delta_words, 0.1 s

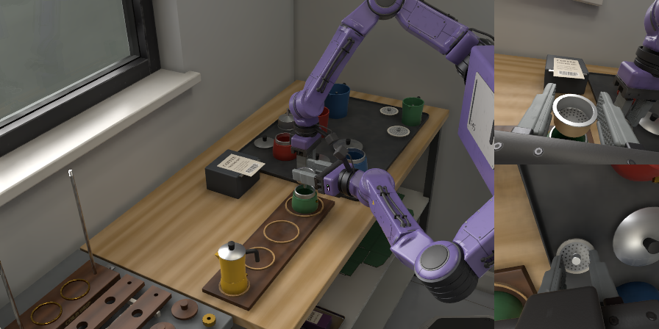R 128 907 1434, 0 100 0, 53 0 85, 32. L 111 812 1282, -74 14 66, 67 0 75, 52. Camera 940, -2 52 85, 100 5 0

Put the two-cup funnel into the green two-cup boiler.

R down 8 tipaway 0 L right 1 down 22 tipaway 0 close 10
